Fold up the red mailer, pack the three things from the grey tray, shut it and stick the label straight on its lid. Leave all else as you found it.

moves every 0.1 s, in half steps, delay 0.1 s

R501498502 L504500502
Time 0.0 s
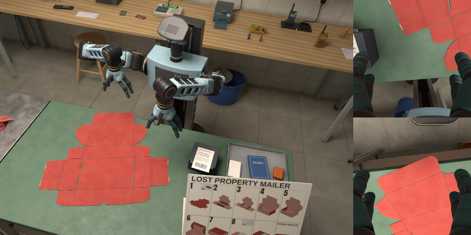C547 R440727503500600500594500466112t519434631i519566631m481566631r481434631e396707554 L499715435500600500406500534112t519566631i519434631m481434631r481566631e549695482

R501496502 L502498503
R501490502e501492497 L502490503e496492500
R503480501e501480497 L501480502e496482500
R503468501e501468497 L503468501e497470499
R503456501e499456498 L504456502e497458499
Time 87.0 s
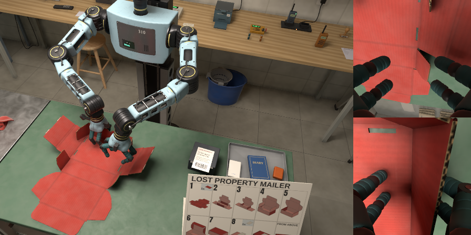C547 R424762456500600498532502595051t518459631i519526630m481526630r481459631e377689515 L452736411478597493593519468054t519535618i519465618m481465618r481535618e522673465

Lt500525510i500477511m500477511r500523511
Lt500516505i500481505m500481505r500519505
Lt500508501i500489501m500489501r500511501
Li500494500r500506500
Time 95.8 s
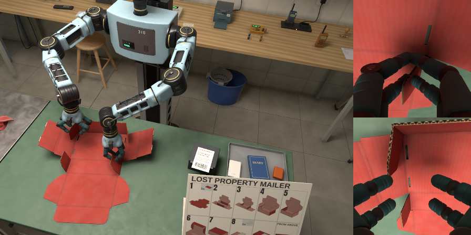C547 R399741448492600494600508499046t519469615i519531615m481531615r481469615e368680519 L447754423505598482600496505000t519503630i519493631m481492631r481505628e510678466

R512490505500416496500t500495505 L524500502489514497500
R512492505501416493500t500496505i500505507m500506507r500495507
R512492505501416493500t500496506i500504506m500504506r500496506
R511492503499416494500t500496507i500505508m500504508r500495508
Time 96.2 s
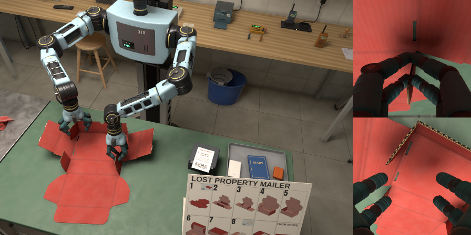C547 R401739448499600492589504545061t519461621i519538621m481539621r481462621e366680520 L450754423505596474600493496000t519503630i519493631m481493631r481505629e515676465

R513492502499416494500t500498507i500504507m500504507r500496507
R513492502499418494500t500496505i500504505m500504505r500496505e503494496
R511494503500426496500t500497503m500503503
R511502503500436496500
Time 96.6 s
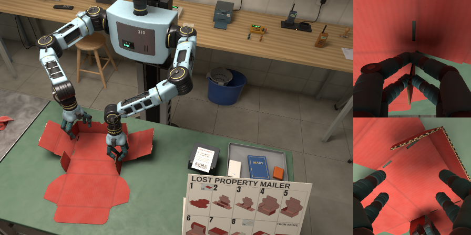C547 R403738448507600493558501581071t519457630i519544630m481544630r481456630e365680520 L450754423505596474600493496000t519503630i519493631m481493631r481505629e515676465

R515542498500458500500
R519588496501478502500
R518620495501492506500
R511622499503500510500 L504504500
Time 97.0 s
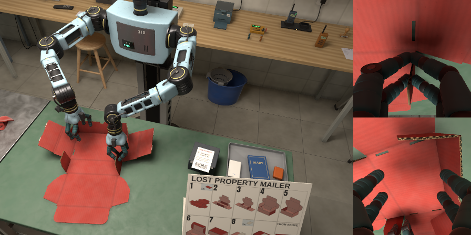C547 R405743448509599496532501595075t519454631i519546631m481546631r481454631e368682519 L450754423505596474600493496000t519503630i519493631m481493631r481505629e515676465

R506590503 L503504496500504500500
R507552508500502509500 L501504490500508500500
R506524510500500509500 L498504480501514502500
R507508512501500511500 L494502473500518504500
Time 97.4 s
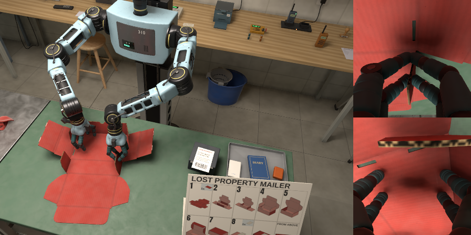C547 R407759448505600498532500595075t519454631i519546631m481546631r481454631e373689517 L450754423505596474600493494000t519503630i519493631m481493631r481505629e515676465

R505504513 L490502466502524508500
R506500515 L490502462500528509500
R506500515501500502500 L487502461500528509500
R503500514 L488502466500528509500
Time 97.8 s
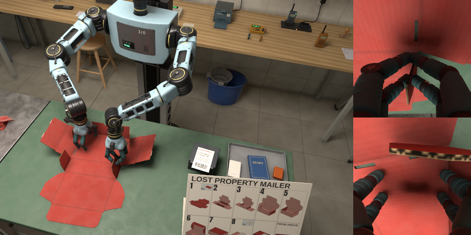C547 R408760450501600499532501595074t519454631i519545631m481546631r481454631e373689517 L449754418499597475598497482000t519503630i519493631m481493631r481505629e514677465

R503500510 L489502472501522506500
L493502479501516506500
hold
R502500499 L498502497499504503500
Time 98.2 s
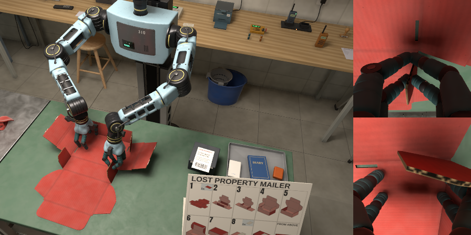C547 R408760451500600499532501595074t519454631i519545631m481546631r481454631e372689518 L447754413492597476595501470000t519503630i519493631m481493631r481505629e513679466

R510500490e517494486
R518500479
R519506478
R516514484 L503502501
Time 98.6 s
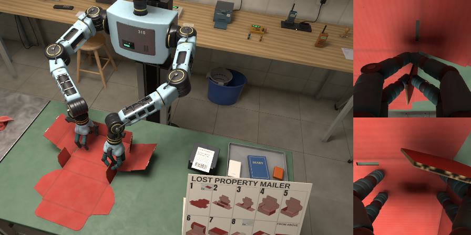C547 R409760450500600499532501595074t519454631i519545631m481546631r481454631e374688516 L446754412490597476595502468000t519503630i519493631m481493631r481505629e513679466

R509522492
R503524498
R503524501m500499500
Ri500499501
